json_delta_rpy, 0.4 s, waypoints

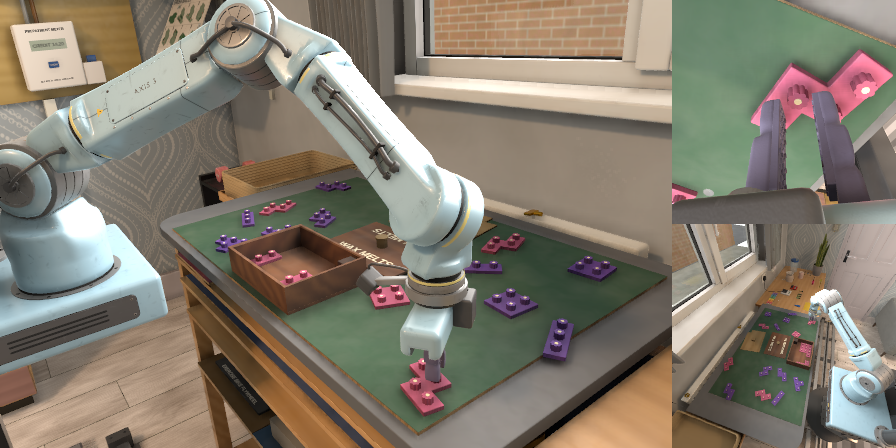R 390 -524 37, 0 0 -100, -84 -54 0, 17. Base. Camera 17 -918 431, 49 79 -37, 83 -55 -8

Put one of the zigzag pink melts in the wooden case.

{"arm": {"position": {"x": 0.2, "y": 0.1, "z": -9.7}, "rotation": {"roll": 0.0, "pitch": -0.1, "yaw": -0.2}}, "base": {"forward": 0.0, "left": -0.2, "turn_left": 0.0}}
